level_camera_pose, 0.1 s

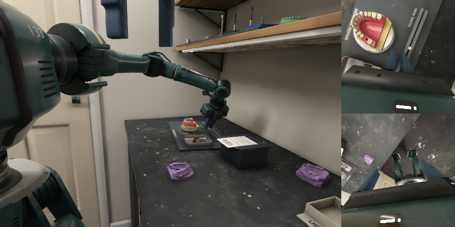R -31 -34 270, 0 100 0, -38 0 -92, 110. L 181 287 889, -14 89 44, 95 0 30, 14. Base. Camera 340, 0 25 97, 100 -1 0
R492491318500600500462500408110 L545572472486589544595500530014 B500500500

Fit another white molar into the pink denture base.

L550572480492588547598500517014
